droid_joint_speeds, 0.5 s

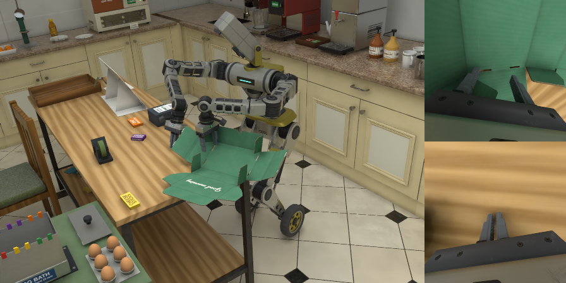R joints 107 28 -120 93 -96 57 -113, 548 -123 816, 37 2 -93, 3 -100 -1, 7. L joints 91 23 -84 77 -90 97 -35, 514 103 874, -2 0 -100, 100 2 -2, 67. Torso joints 290. Base. Camera 1684 1322 1781, -62 -63 -46, -68 73 -8

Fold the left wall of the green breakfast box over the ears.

[-0.06, -0.04, -0.06, -0.04, -0.04, -0.08, 0.03, 0.92, 0.00, -0.01, 0.00, -0.03, 0.00, 0.00, -0.02, 0.39, -0.001, 0.000, 0.000, 0.000]
